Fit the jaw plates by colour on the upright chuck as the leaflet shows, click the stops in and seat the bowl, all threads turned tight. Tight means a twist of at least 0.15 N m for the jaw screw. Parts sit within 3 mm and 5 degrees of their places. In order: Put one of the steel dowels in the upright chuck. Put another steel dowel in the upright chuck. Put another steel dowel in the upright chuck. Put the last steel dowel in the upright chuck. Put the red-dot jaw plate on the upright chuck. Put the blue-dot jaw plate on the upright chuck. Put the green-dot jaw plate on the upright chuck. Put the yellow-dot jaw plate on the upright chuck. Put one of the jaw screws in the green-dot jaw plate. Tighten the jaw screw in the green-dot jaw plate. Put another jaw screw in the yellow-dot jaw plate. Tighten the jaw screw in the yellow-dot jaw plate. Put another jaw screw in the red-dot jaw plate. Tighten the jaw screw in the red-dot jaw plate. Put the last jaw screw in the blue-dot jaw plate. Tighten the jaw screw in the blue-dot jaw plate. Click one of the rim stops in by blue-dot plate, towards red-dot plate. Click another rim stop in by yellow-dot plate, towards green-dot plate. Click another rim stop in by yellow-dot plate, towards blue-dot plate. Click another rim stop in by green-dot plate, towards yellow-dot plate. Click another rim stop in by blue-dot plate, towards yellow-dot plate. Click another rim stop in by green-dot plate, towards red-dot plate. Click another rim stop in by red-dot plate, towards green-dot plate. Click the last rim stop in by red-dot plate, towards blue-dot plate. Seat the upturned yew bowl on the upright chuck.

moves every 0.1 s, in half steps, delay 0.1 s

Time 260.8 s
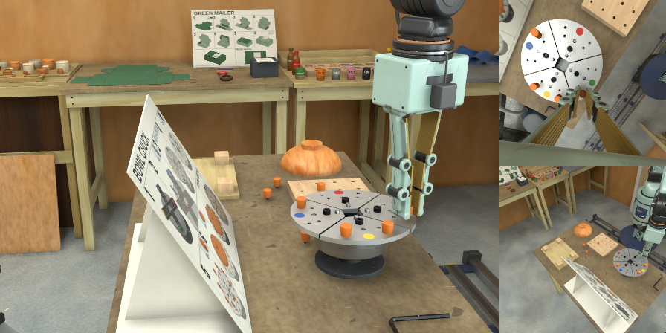C520 R564595474500600500587500549016e643443529

R500528500
R500528500
R501526498
R501528498
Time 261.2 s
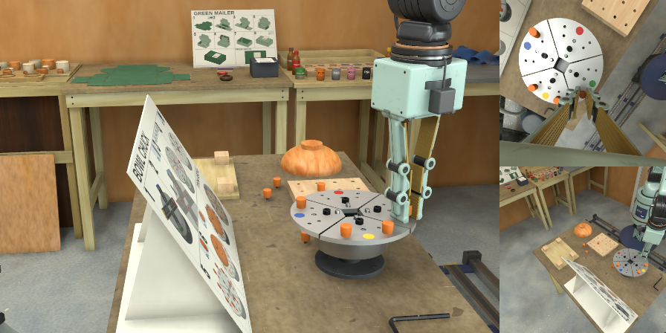C520 R564597474500600500587500549016e642444529

R498502499500500500500
R501502498
R501502498
hold
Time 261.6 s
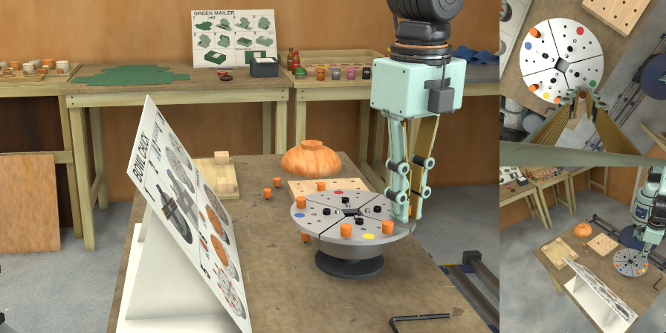C520 R564597474500600500587500549015e642444529

hold
hold
R501490498
R500480500
